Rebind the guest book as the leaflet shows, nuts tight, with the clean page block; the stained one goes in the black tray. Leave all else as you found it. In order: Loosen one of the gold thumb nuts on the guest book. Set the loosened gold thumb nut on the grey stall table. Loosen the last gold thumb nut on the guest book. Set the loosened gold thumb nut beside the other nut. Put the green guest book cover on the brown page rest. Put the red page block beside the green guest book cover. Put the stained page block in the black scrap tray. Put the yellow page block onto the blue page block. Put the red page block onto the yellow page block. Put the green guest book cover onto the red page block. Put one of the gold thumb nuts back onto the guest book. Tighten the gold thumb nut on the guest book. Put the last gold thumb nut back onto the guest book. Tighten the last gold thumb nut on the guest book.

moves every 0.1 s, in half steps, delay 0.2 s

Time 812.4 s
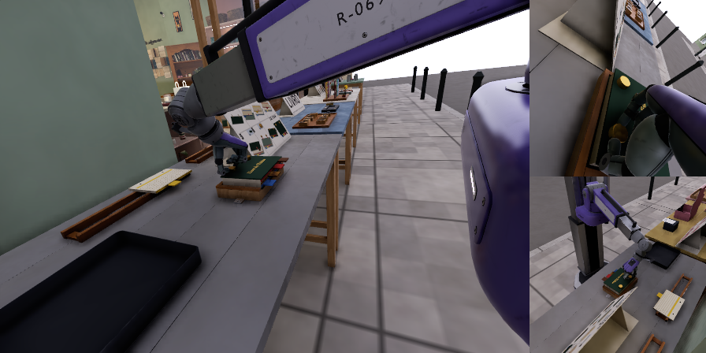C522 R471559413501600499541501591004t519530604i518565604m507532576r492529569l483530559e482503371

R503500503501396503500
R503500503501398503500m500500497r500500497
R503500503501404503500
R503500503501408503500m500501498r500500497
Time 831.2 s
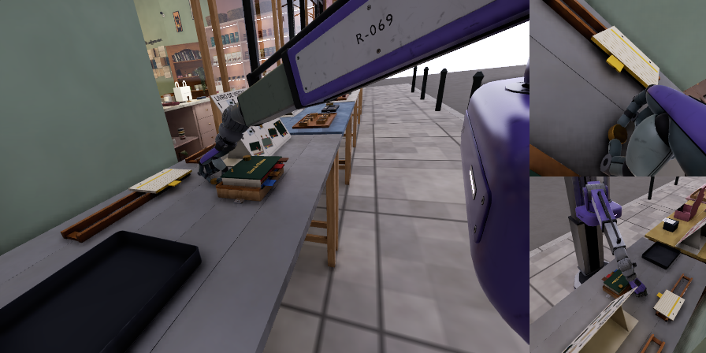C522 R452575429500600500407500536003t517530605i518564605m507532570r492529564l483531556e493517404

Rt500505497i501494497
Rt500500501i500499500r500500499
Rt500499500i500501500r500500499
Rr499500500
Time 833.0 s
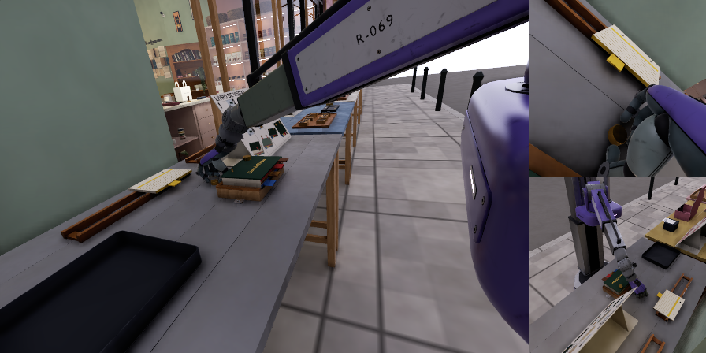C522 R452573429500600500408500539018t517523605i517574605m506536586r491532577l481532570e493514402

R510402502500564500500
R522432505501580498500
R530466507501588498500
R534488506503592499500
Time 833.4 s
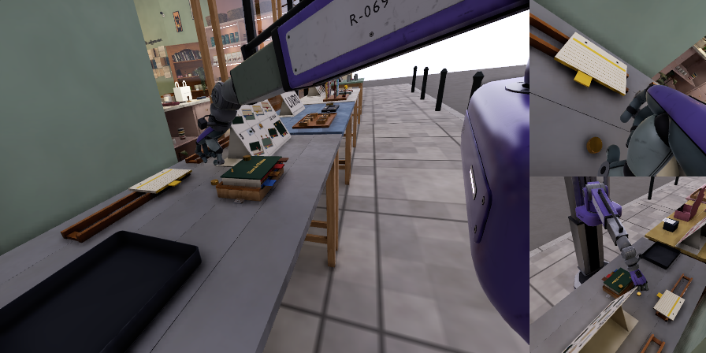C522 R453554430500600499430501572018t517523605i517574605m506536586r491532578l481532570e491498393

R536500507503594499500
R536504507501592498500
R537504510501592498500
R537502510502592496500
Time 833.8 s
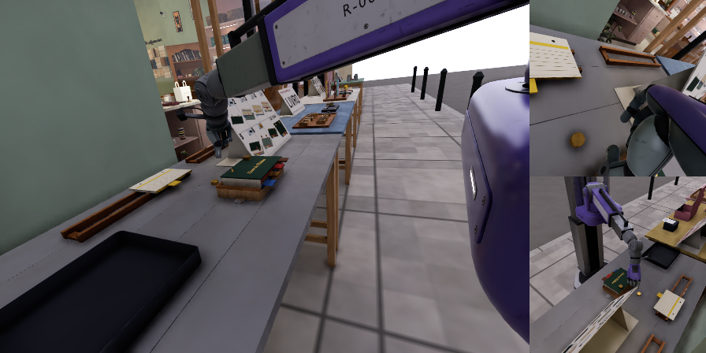C522 R460552431499600499491501600018t517523605i517574605m506536586r491532578l481532570e483497387

R538502508502592496500
R536504507499592497500
R536504507499592497500
R538504508499592497500
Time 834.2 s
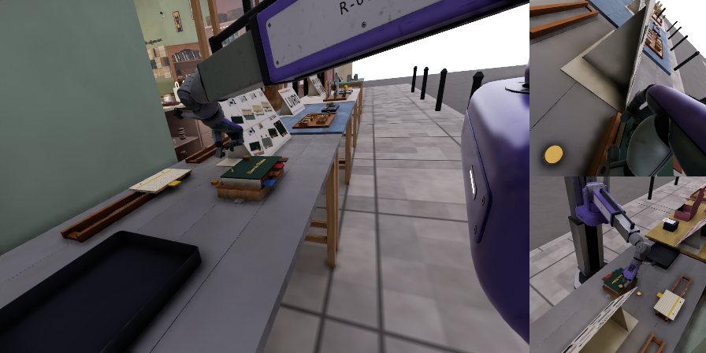C522 R468553433499600501556500583018t517523605i517574605m506536586r491532578l481532570e473498392

R538504508498592499500
R536504507496590498500
R533504506496578498500
R524502504496560498500
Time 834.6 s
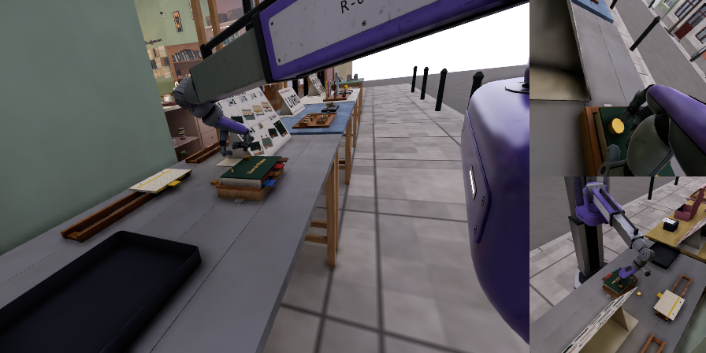C522 R476553434499600501596501529018t517523605i517574605m506536586r491532578l481532570e468499407

R516502503498538499500
R508500501498516499500
hold
hold
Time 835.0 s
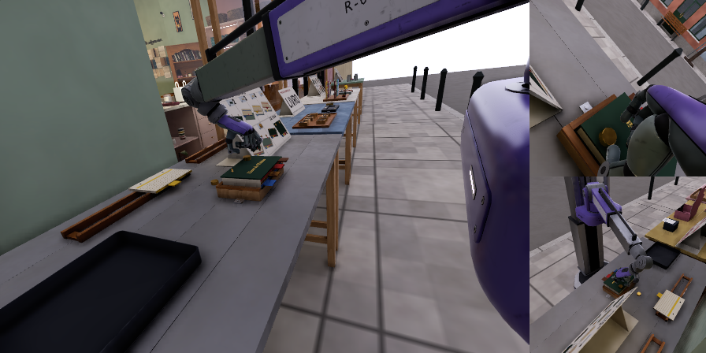C522 R480554435500600501600500492018t517523605i517574605m506536586r491532578l481532570e469500415

hold
R502510501
R502522501
R500524500
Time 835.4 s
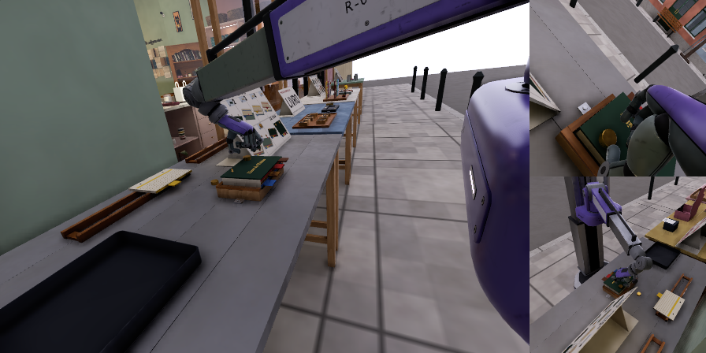C522 R480554435500600500600500491018t517523605i517574605m506536586r491532578l481532570e469500416

R500520500
R501512498
R503504499
hold
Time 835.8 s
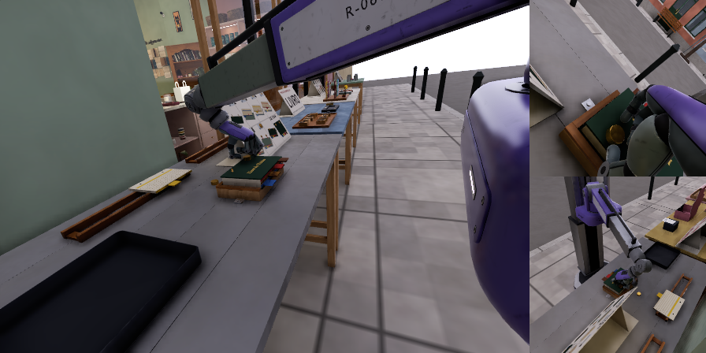C522 R480559436500600500600500491018t517523605i517574605m506536586r491532578l481532570e468504416

hold
Rt501503499i501497500
Rt501507499i501493500
R501498498500498500500t501510500i501490500
R501498498500496500500t500506500i500497500
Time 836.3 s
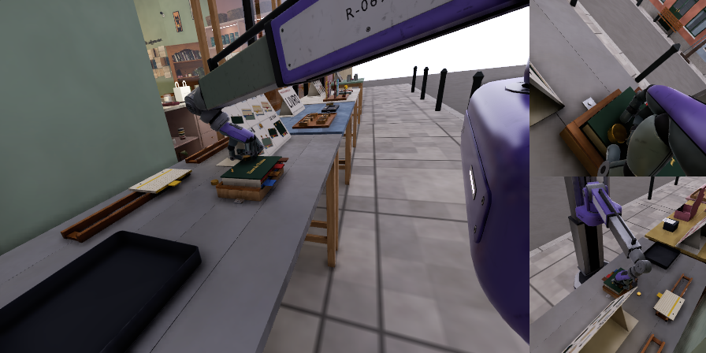C522 R480560436500600500600500491014t517525604i517571605m506536586r491532578l481532570e469505416

R503498499500494500500t500501499i500498499m500500499r500499498l501500499
R504498500500490500500t500505497i501494496m500498496r500499496l501499496
R503498499500484500500t501511494i502488493l502499496
R503498499500474500500m500498496r500499496l502499496
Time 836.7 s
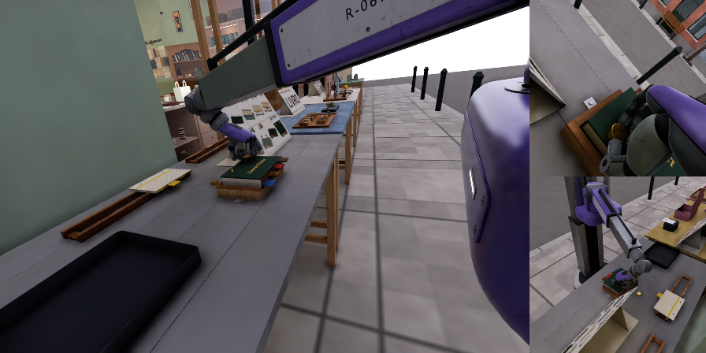C522 R480560436500600500600500496007t518529604i518566604m507536585r491531577l482532569e469505415

R504498500500456500500t501514494i502488494m500498496r500499496l502500496
R504498500500438500500m500498496r500499496l501500496
R504498502502414501500i502488495m500499496r500499496l501499496
R504498502501392503500m500499496r500499496l501499496
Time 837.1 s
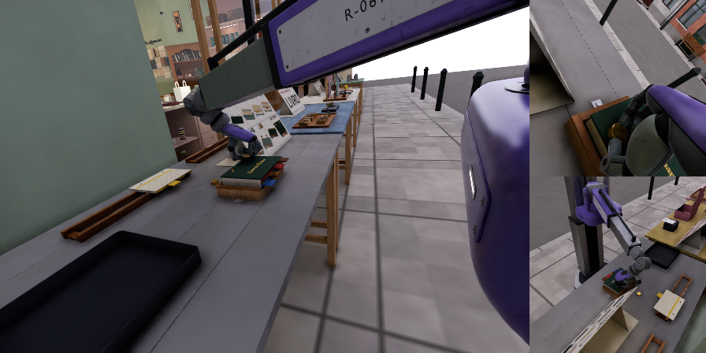C522 R480560436500600499596500527004t518530604i518565604m507533580r492530573l483531563e471504407

R504498502502384501500m500499496r500499496l501500496
R504498502502382501500m500499496r500499496
R504500502502380501500t502514493m500499496r500499496l500500498
R503500503501382503500m500500497r500500496l500500498
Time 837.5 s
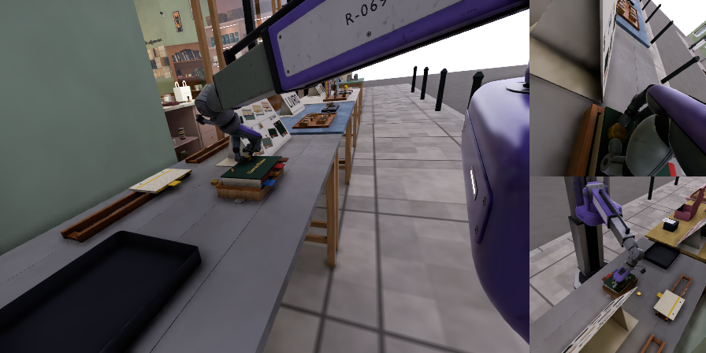C522 R481559436500600499545501589003t517530604i518565604m507532575r492529568l484531559e488503392

R501498503501390503500
R501498503503398503500m500501498r500500497
R501498503503406503500
R501498503501408503500
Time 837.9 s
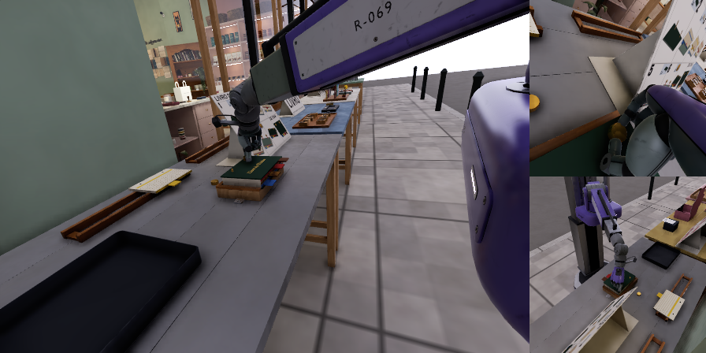C522 R481559436501600499466501594003t518530604i518565604m507532572r492529565l483531556e507503392

R499500502499406502500
R499500502498398504500
R497500501498386504500
R497498501498382504500
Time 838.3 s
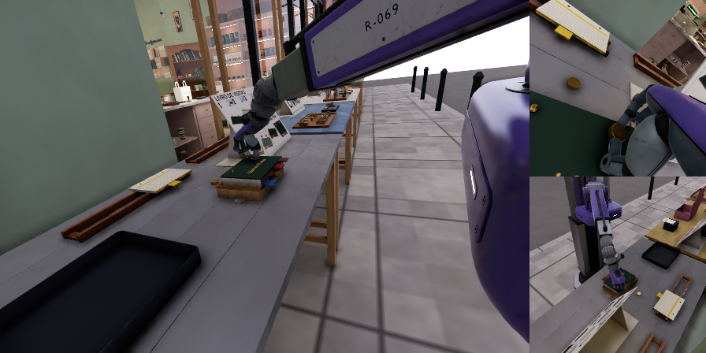C522 R481560437502600500413502549003t518531604i518565605m507532571r492528565l483531556e517503405

R496498500498382504500
R496500500497380503500
R496500498497380501500
R496500498497378501500
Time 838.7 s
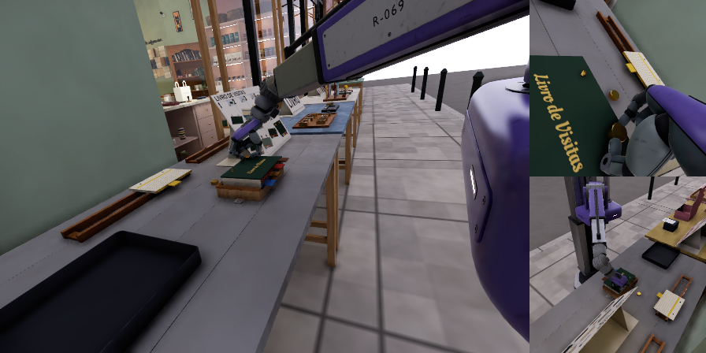C522 R480559437501600501406501465003t518531604i518565605m507532571r492528565l483531556e515504427

R497500497496380500500
R500500496496380498500
R500500496496388498500
R499498497496424498500
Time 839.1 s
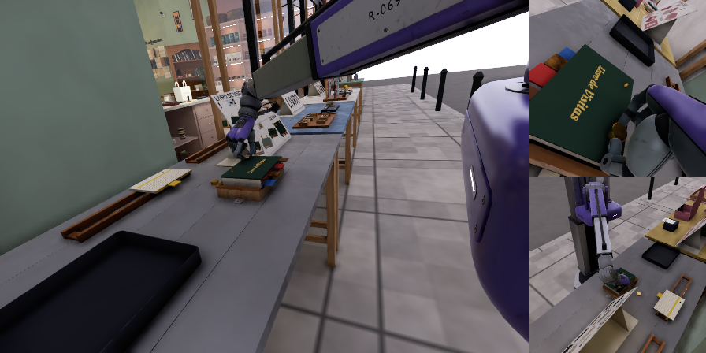C522 R480559437500600501468501405003t517531604i518565605m507532571r492528565l483531556e497504442

R499498497498468499500
hold
hold
R501498498498502499500t501511495i502490495m500500499
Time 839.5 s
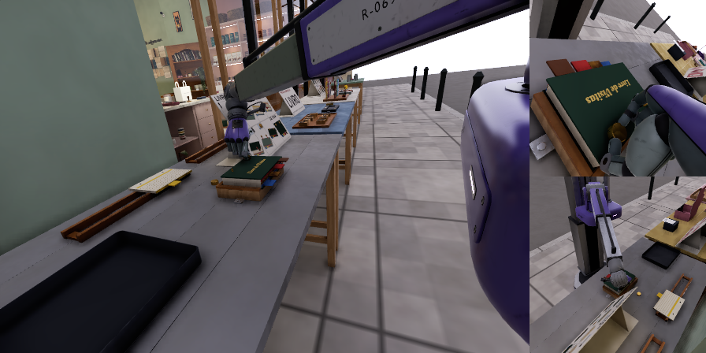C522 R479559436499600500502500400003t518530604i518565605m507532571r492528565l483531556e488505443

R501498498498506499500t500504498i501496498r500500499
R501498498500510500500t500499500i500501500m500500501r500500501
R503496499500518500500m500500501r499500500
R502496501500554500500t500499500r500500499
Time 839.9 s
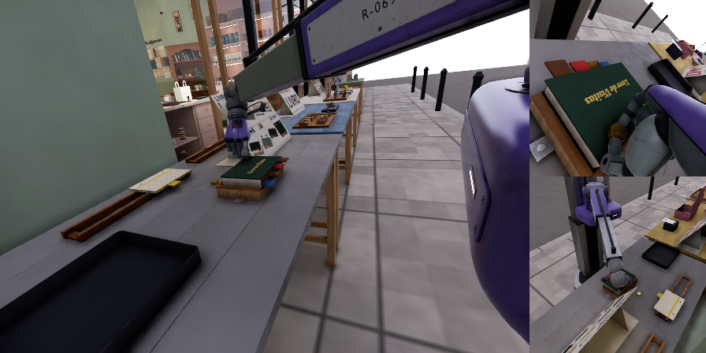C522 R479559436500600500498500400004t518530604i518566605m507532570r492528565l483531556e489505443

R501496503500594500500t500499500i499501500r500500499
R504496502500612500500t500497500i499503500
R504496500500618500500t499494500i499505500m500500504r500500503l500500502
R504498500501616503500m500502508r500500505l500500505
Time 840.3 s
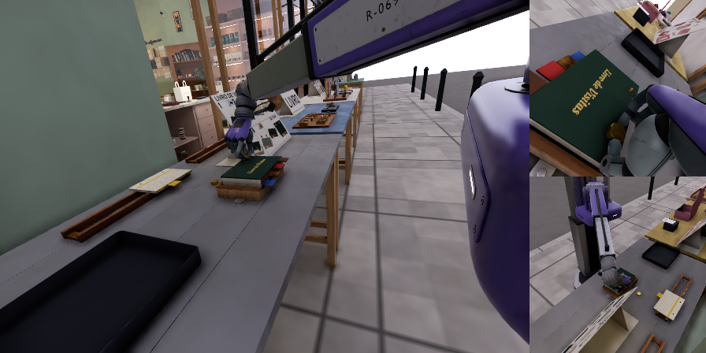C522 R479559437501600500443500418007t518528604i518567605m507532571r492528565l483531556e503504440

R504498500501618503500t500497500i500502500m500502511r499502509l499501510
R504498500502616501500m500503510l499500507
R504498500502616501500t500501500m499502507r500501504l500500506
R505498498504616502500m499502504r500501503l500500505
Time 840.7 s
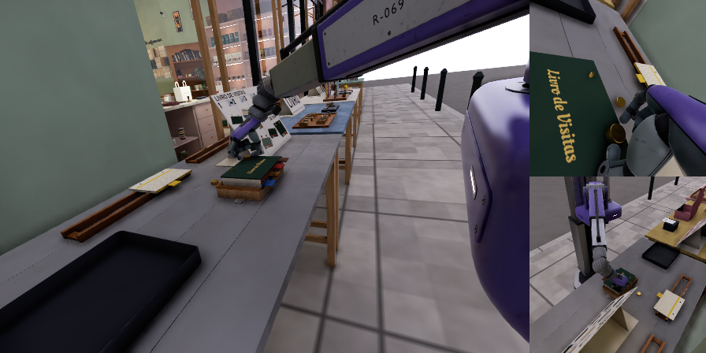C522 R480559437501600499401501489015t517523604i517572605m507534582r491530574l482531564e517503422

R506498496504614500500m500501503r500501503
R503496497504606500500
R501496498504596500500r500501501l500501502
R501498498503592499500
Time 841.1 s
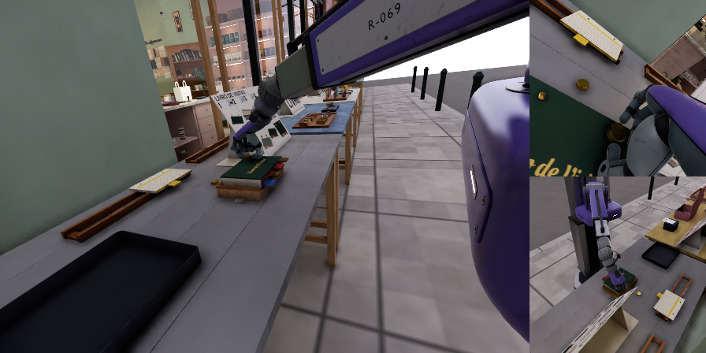C522 R481559437501600498425502566015t517524604i517572605m506536586r491531577l482531569e516503401

R502498496503592499500
R500496496503594499500l500501501
R499496497503602497500l500501501
R500498500502610496500
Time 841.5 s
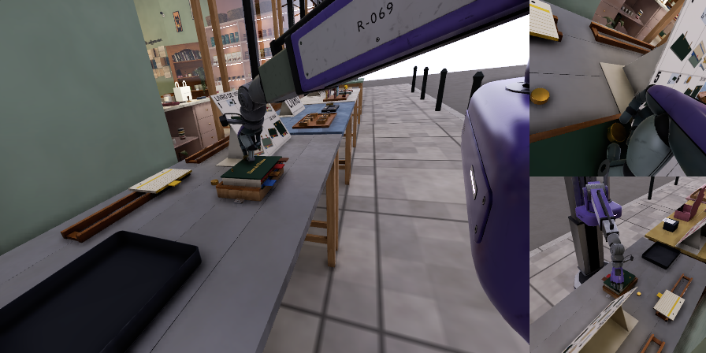C522 R481559436499600498484502599015t517524604i517571605m507536587r491532578l482532570e504503391

R500498500502614496500
R499496497502610496500
R499496497502568496500
R500498500502526496500
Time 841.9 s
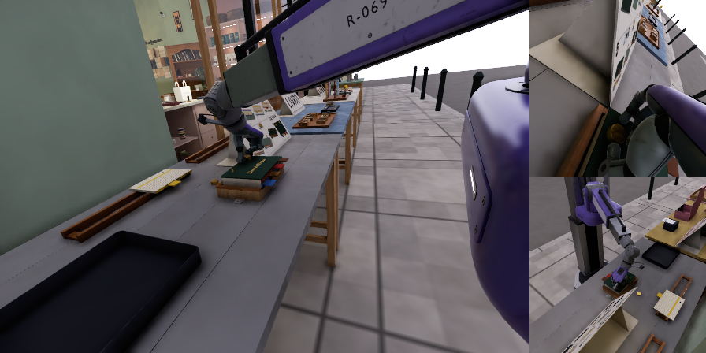C522 R481559436499600499560501580015t517524604i517571605m507536587r491532578l482532570e484503394

hold
hold
R502500501t501502500i500499500
R502502501500498500500t500505500i500495500
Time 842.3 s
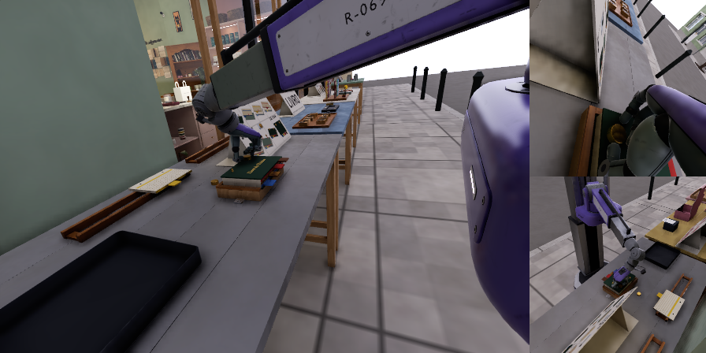C522 R481559436500600500569500572015t517524604i517571605m507536587r491532578l482532570e481503395

R502502501500496500500t501505500i501492500
R503500499500494500500i500495500
R503500499500492500500t500498500i501495500
R502498501499482502500t500499499i500498499
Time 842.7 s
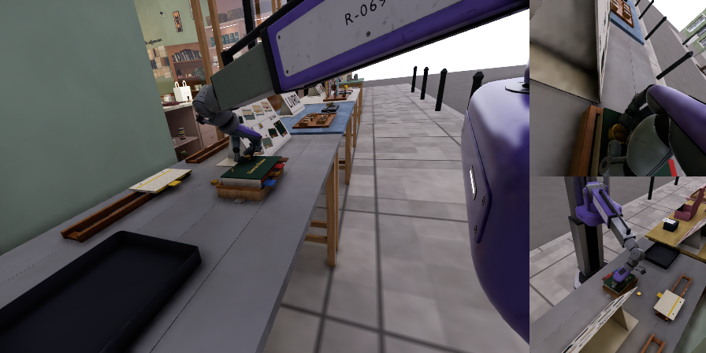C522 R481559436500600500567500574008t518528604i518566605m507536587r491532578l482532570e481504395

R502498501499446502500t500504498i501494497m500499497r500499497l501500498
R502500501499406502500t501509497i502491495m500498496r500499496l501499496
R503500499500386500500t501509497i502491495m500498496r500499496l502499496
R502498501502388501500t500511497i502489495m500498496r500499496l502499496
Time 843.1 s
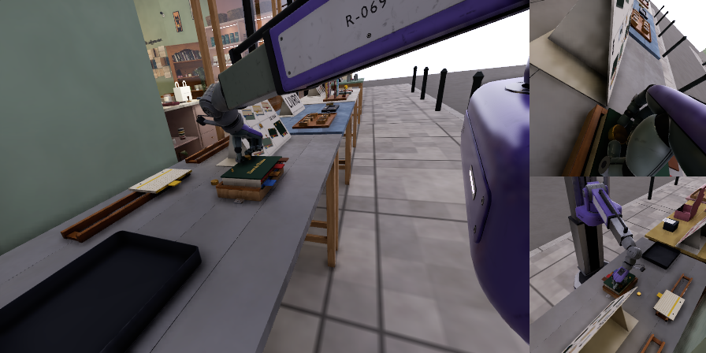C522 R481560436500600499534501594006t518528604i518564604m507535584r492531576l482532568e491503391

R501498503501396503500m500498496r500499496l502500496
R503498503501402503500m500499496r500499496l501499496
R503498503501406503500t501510495m500499496r500499496l501499496
R503500503501408503500m500499496r500499496l500499496
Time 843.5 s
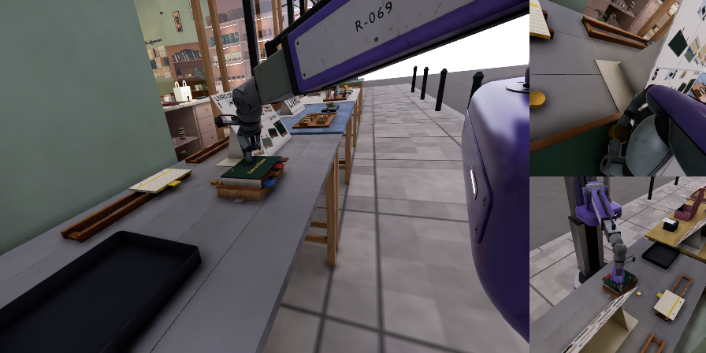C522 R480559436501600499458502591004t517529604i518564605m507533580r492530572l484531563e509503393

R501500503500404504500m500499496r500499496
R498500504498398504500m500499496r500499496
R498500504498388504500t500509496m500499496r500500496l500501498
R497500503498384504500
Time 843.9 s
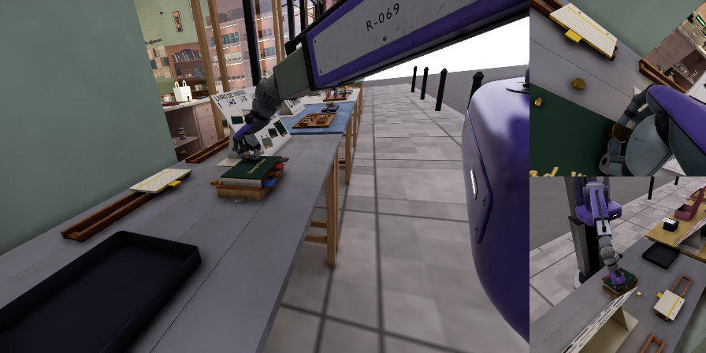C522 R480559437502600500409502541003t518530604i518564605m507532575r492529568l483530559e518503407

R497500501498384504500m500500497r500500496
R497500501497386501500
R497500501497382501500
R498500499497384501500m500501498r500500498
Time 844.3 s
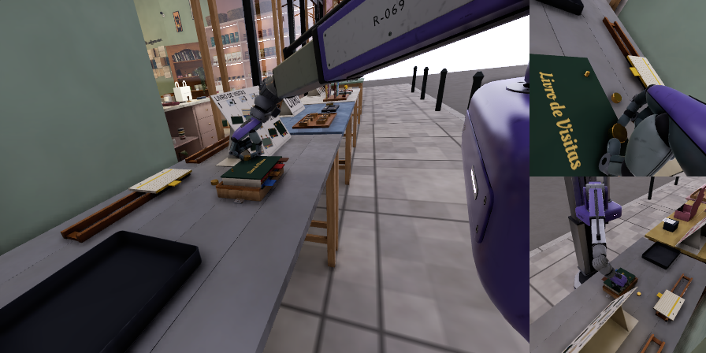C522 R480559437501600501409501459003t519530604i518564605m507531571r492529565l483531557e514504429

R498500499497386501500
R498500499496384498500
R498500499497392497500
R498500499496432498500
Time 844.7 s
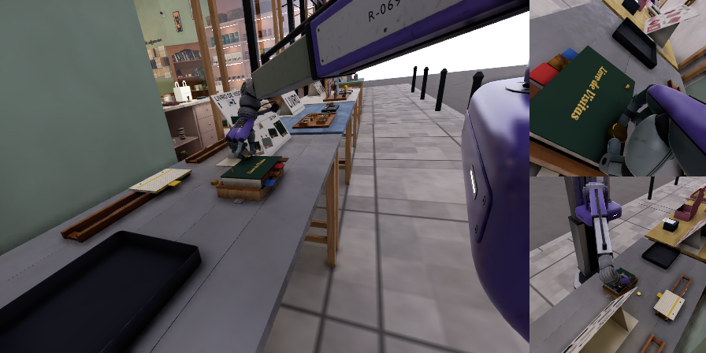C522 R480559436499600501471501404004t519530604i518564605m507532569r492529564l483531556e496504442

R500500500498474499500
R500500500
hold
Rt500507497i502491496
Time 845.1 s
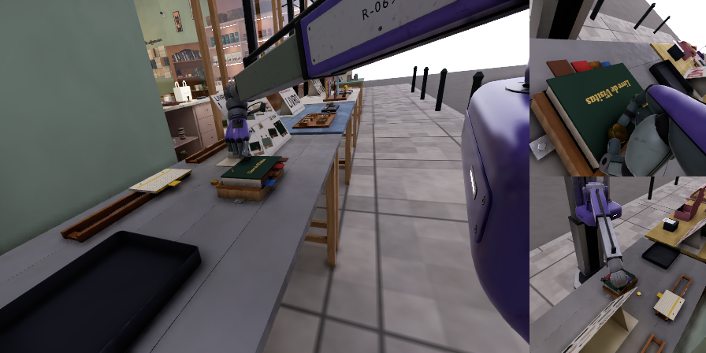C522 R479559436499600500502500400004t518530604i518564605m507532569r492529564l483531556e488505443

R500498500498502499500t500502499i501497499r500500499
R500498500498506499500t500499500i500501500r500500501
R500498500500510500500r499500500
R500496500500518500500t500498500i499501500r500500499
R500496500500554500500r500500499
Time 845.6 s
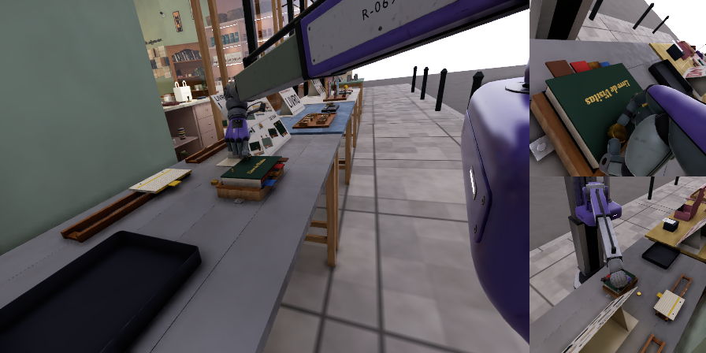C522 R479559436500600500499500400005t519529604i518566606m507532569r492528565l483531557e489505443

R502496501500592500500t499496500i499502500
R504496502500612500500t499495500i499506500m500501505r500500503l500500503
R504496502500616500500t499496500m500501511r499501506l500500505
R504498500501616503500i500503500m500502512l499501510
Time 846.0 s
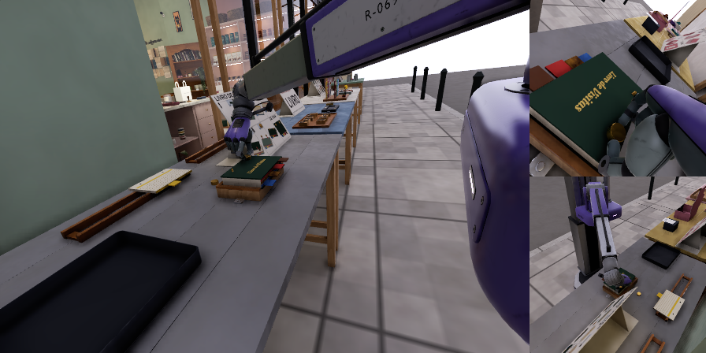C522 R479559437501600500453500412009t518526604i517567606m507532569r492528565l483531557e503504440

R506498501501616503500t499500500m499502511l499501507
R505498498502616501500m499503507r500501503l500500504
R505498498502616501500m500502505r500501503l500501502
R505498498502618501500r500501503l500501502
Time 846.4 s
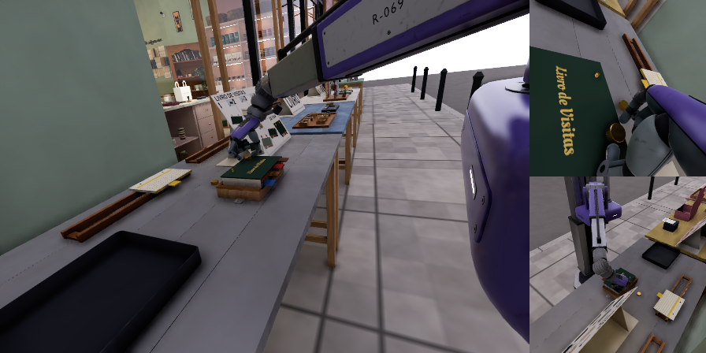C522 R480559437501600499402501478015t517523604i517572606m506534583r491530572l482531565e517503422

R503498497503616499500r500501503l500501502
R503498497504606500500r500501503l500501503
R502496496504598500500r500501503l501500504
R502496496504592500500
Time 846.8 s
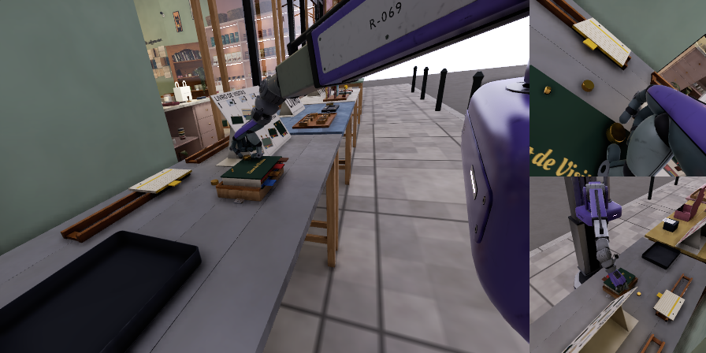C522 R481559437501600498419502559015t517524604i517572606m507536586r492531576l482532567e516503401

R500498496503592499500l500500501
R500498496503592499500l500500501
R501498498503604497500
R501498498502612496500
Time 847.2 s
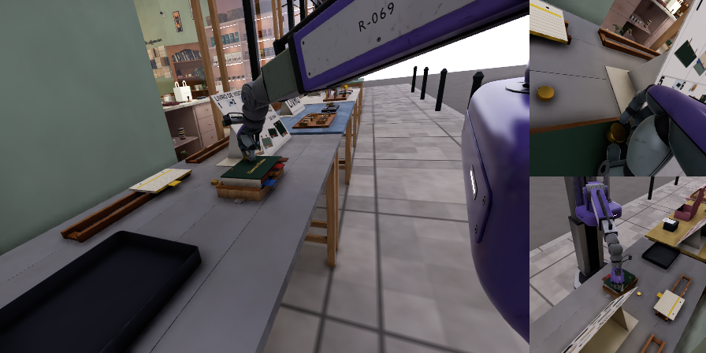C522 R481559436499600498475502597015t517524604i517572606m507536586r492532578l482532570e504503391

R498496499502614496500
R498496499502608496500
R501498498502568496500
hold
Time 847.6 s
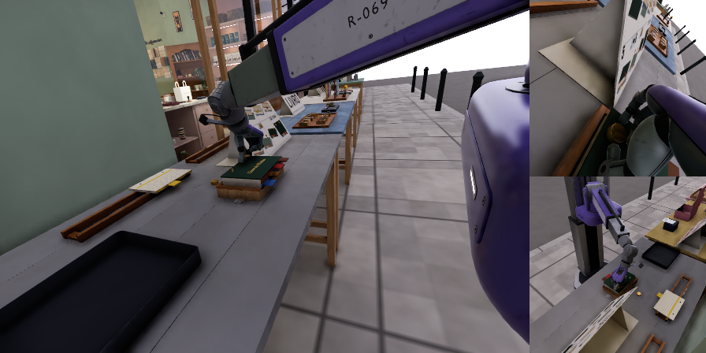C522 R480559436499600499553501585015t517524604i517572606m507536586r492532578l482532570e484503394

R503498499499504497500
hold
hold
R500500500t501502500i500497500
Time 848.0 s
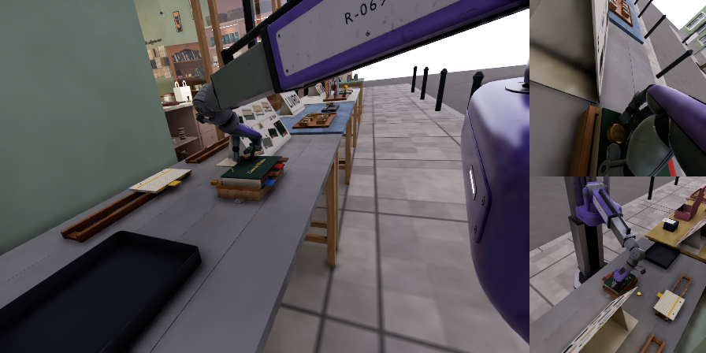C522 R481559436500600500569500572015t517524604i517572606m507536586r492532578l482532570e481503396

R500502500500498500500t501505499i501494499
R502502501500496500500t501509500
R503500499500494500500t500504500i500495499
R503500499500492500500t500501500i500495499
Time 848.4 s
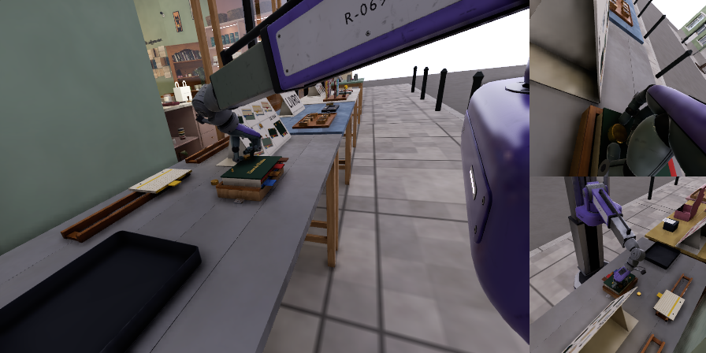C522 R480559436500600500568500573011t517527604i518568605m507536586r492532578l482532570e481504396

R502500501500482500500t500498499i500498499
R504498502499446502500t500502498i501495497m500499497r500499497l501500498
R502498501499406502500t500507497i501492496m500498496r500499496l501499496
R503498499499386502500t501509497i502491496m500498496l502499496
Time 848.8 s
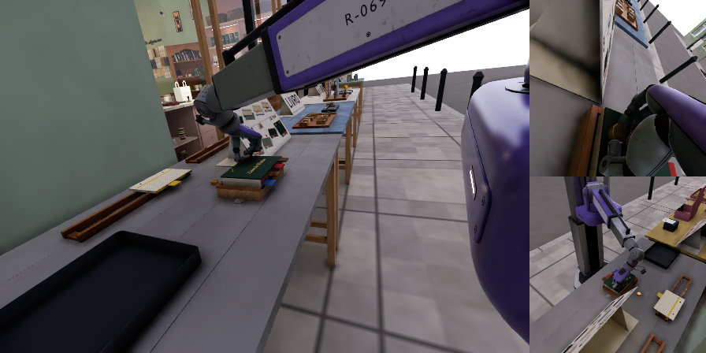C522 R480560436501600499559500581008t518528604i518565605m507536586r492532578l482532570e486504393

R504498502501386503500t501510496i502489495m500498496r500499496l502499496
R503498503503396503500m500498496r500499496l502500496
R501498503503402503500t500510496m500499496r500499496l501499496
R501498503501406503500m500499496r500499496l501499496
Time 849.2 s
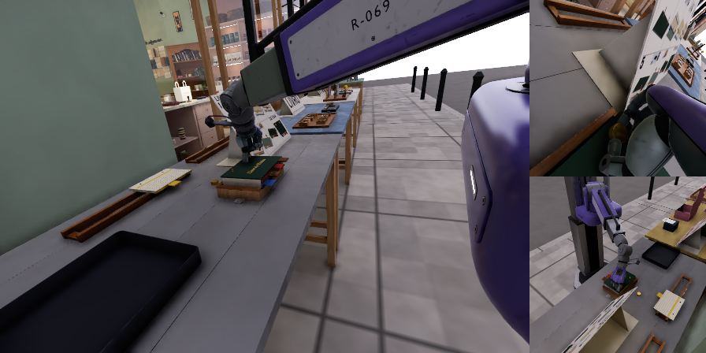C522 R481560436501600498482502598005t518529604i518564604m507534581r492530574l483531565e505503392

R501498503501404503500m500499496r500499496l500499496
R500498504501402503500m500499496r500499496
R500498504498394504500m500499496r500499496
R498498504498388504500m500500496r500499496l500501499
